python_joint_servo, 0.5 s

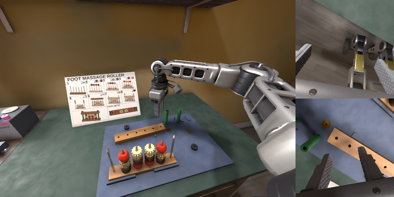R joints 99 55 -95 95 -84 95 5, 460 -293 903, -5 -3 -100, -57 82 1, 46. L joints 110 74 -77 129 -64 111 -119, 289 281 1016, 0 0 -100, 0 -100 0, 110. Torso joints 320. Base. Camera 119 -43 1217, 76 -41 -51, -48 -88 0
right.servo_j([1.725, 0.961, -1.659, 1.650, -1.470, 1.658, 0.081])
right.gripper.move(0.046)
left.servo_j([1.926, 1.292, -1.340, 2.249, -1.112, 1.938, -2.085])
left.gripper.move(0.110)
torso.move(0.320)
base.move(0.000, 0.000, 0.000)

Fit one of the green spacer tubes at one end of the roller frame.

right.servo_j([1.666, 1.010, -1.652, 1.401, -1.524, 1.587, -0.218])
